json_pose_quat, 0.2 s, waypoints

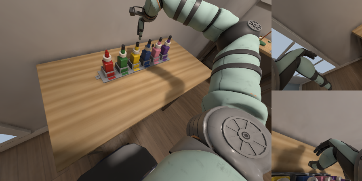R 628 -388 150, 0 0 -100, 88 -48 -1, 28, tips 13 19 104, 18 60 105, 4 60 105. L 442 387 285, 0 0 -100, -95 -30 0, 81, tips 13 10 103, 18 -89 104, 3 -90 105. Base. Camera 217 -47 405, 38 -41 -83, -53 -83 17
{"right": {"position": [0.628, -0.388, 0.150], "rotation": [0.003, -0.861, -0.508, 0.001], "gripper": 0.028, "thumb": [0.013, 0.019, 0.104], "index": [0.018, 0.060, 0.105], "middle": [0.004, 0.060, 0.105]}, "left": {"position": [0.442, 0.387, 0.285], "rotation": [0.000, 0.806, -0.592, 0.000], "gripper": 0.081, "thumb": [0.013, 0.010, 0.103], "index": [0.018, -0.089, 0.104], "middle": [0.003, -0.090, 0.105]}, "base": [0.000, 0.000, 0.000]}

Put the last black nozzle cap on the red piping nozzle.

{"right": {"position": [0.655, -0.476, 0.106], "rotation": [-0.001, -0.889, -0.458, -0.001]}, "left": {"position": [0.441, 0.388, 0.285], "rotation": [-0.001, 0.804, -0.595, -0.001]}}
